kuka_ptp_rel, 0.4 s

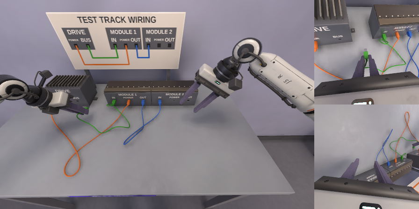R joints 70 37 -57 91 -91 89 -116, 518 -110 142, 6 43 -90, 24 87 43, 60. L joints 54 79 -59 105 -97 58 27, 513 379 73, 44 -22 -87, -1 -97 24, 15. Torso joints 378. Base. Head 3 45. Camera 151 5 500, 71 4 -70, 6 -100 0

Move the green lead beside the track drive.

R: PTP_REL {A1 -0.08, A2 0.46, A3 0.02, A4 0.50, A5 -0.13, A6 0.06, A7 0.03}
L: PTP_REL {A1 -1.08, A2 -1.86, A3 -1.03, A4 -6.82, A5 -12.86, A6 -1.67, A7 -0.03}
L: GRIP(0.0)
